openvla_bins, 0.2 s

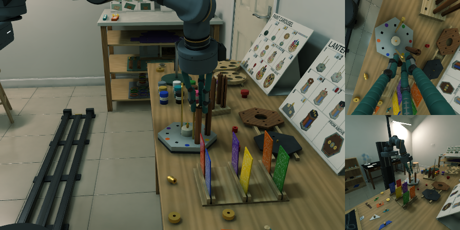R 79 -26 982, 9 76 65, 29 -64 71, 22. Base. Camera 1360, 0 -90 -43

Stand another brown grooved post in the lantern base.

128 128 128 128 128 128 74 128 128 128
